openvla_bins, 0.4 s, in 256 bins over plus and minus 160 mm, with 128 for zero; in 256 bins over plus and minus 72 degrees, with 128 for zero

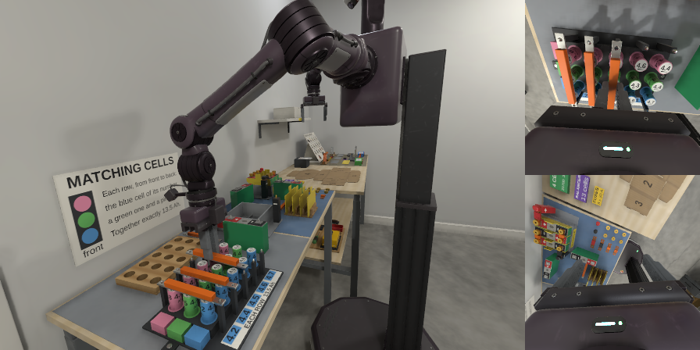R 282 -304 1293, 6 97 22, 100 -7 3, 110. L -123 184 565, 12 98 15, 42 -19 89, 14. Base. Camera 407, -5 -97 -22

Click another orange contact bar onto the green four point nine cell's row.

128 128 128 128 128 128 255 128 130 128 128 128 128 0 128 128 128
